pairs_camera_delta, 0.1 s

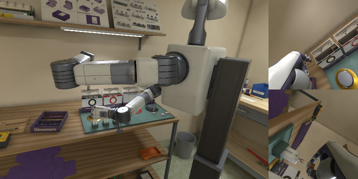R -241 138 953, -48 -12 87, -88 9 -47, 5, tips 15 32 124, 16 58 125, 7 45 63, -10 43 56, -22 42 51. L -310 -21 1009, -8 95 31, 42 31 -85, 72, tips 15 12 123, 15 -105 124, 6 -43 75, -10 -40 66, -21 -39 60. Camera 564, 7 -95 -31

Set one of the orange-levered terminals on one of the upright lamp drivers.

R: position x=-1 y=+1 z=+2 rotation rx=+0.1 ry=+0.0 rz=-0.1 grip=-5 thumb thumb_x=+1 thumb_y=+7 thumb_z=-2 index index_x=+1 index_y=-7 index_z=-2 middle middle_x=+0 middle_y=+0 middle_z=+0 ring ring_x=+0 ring_y=+0 ring_z=+0 little little_x=+1 little_y=+0 little_z=+1 | L: position x=+0 y=+0 z=+0 grip=+1 thumb thumb_x=+0 thumb_y=+0 thumb_z=+0 index index_x=+0 index_y=+0 index_z=+1 middle middle_x=+0 middle_y=-1 middle_z=+0 ring ring_x=+0 ring_y=+0 ring_z=+1 little little_x=+0 little_y=+0 little_z=+0
